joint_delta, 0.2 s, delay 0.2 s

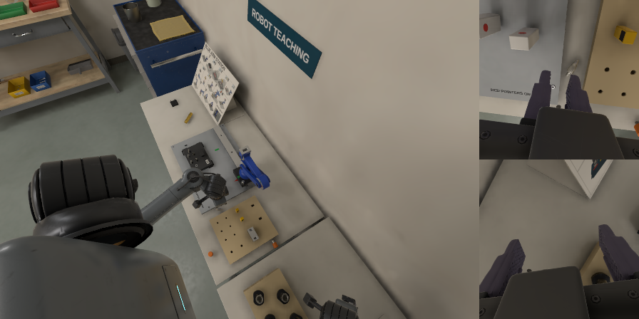R joints 13 40 -56 120 17 -103 90, 396 -229 974, 33 -38 -86, -77 -64 0, 94. L joints -28 3 20 113 -60 -82 37, 233 328 840, 0 8 -100, -10 -99 -8, 22. Torso joints 577. Base. Head 61 61. Camera 192 57 1692, 23 42 -88, 88 -48 0

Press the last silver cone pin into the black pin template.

R499500500500500500500500 L504547449445503568459500 B500500500 E500500
